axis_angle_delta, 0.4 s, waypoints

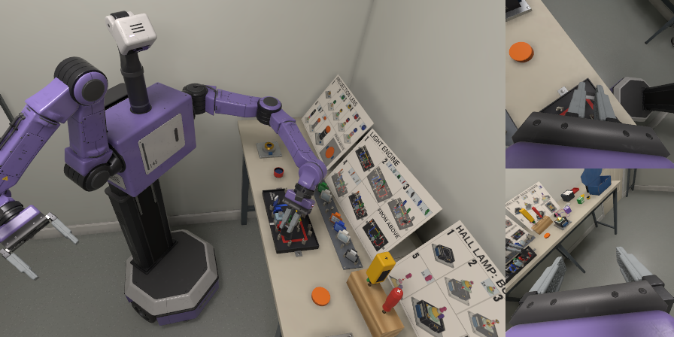R 245 -473 326, 87 2 -50, -4 -99 -11, 94. L 600 64 104, -4 -61 -79, -100 7 0, 19. Base. Camera 817 -581 1000, -36 63 -69, 85 53 5

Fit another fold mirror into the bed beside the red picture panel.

right position: 0.0 0.0 0.0
left position: -0.1 -0.1 -0.5; rotation: -1.00 -0.05 0.01 0.4; gripper: 0.0
base: 0.0 0.0 0.0
